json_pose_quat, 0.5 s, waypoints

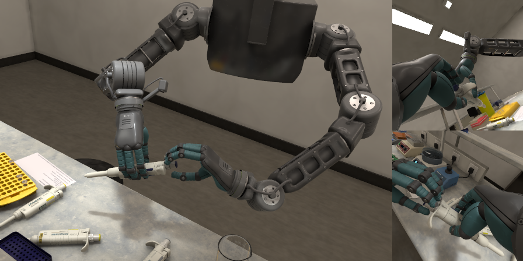R 610 -195 164, -3 27 -96, 99 13 0, 28, tips 15 27 124, 22 69 125, 4 69 125, -12 69 122. L 596 -128 180, 9 -94 -32, -3 32 -95, 37, tips 15 -21 124, 21 -73 125, 4 -73 125, -12 -74 122. Base. Camera 1255 24 650, -86 -14 -48, -21 97 9
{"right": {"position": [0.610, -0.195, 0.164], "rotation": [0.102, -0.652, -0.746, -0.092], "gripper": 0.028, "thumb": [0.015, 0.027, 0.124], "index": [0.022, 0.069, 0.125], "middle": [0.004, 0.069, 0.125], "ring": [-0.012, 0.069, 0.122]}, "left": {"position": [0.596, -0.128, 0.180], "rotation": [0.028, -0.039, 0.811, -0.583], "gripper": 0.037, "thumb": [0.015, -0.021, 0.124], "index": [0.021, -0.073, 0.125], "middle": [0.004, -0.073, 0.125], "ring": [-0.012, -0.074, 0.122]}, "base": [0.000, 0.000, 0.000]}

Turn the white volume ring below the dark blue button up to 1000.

{"right": {"gripper": 0.013, "thumb": [0.015, 0.058, 0.112], "index": [0.021, 0.051, 0.119], "middle": [0.004, 0.060, 0.122], "ring": [-0.013, 0.064, 0.120]}, "left": {"position": [0.596, -0.131, 0.179], "rotation": [0.030, -0.043, 0.809, -0.586], "gripper": 0.011, "thumb": [0.015, -0.034, 0.124], "index": [0.021, -0.057, 0.126], "middle": [0.004, -0.058, 0.125], "ring": [-0.012, -0.058, 0.122]}}
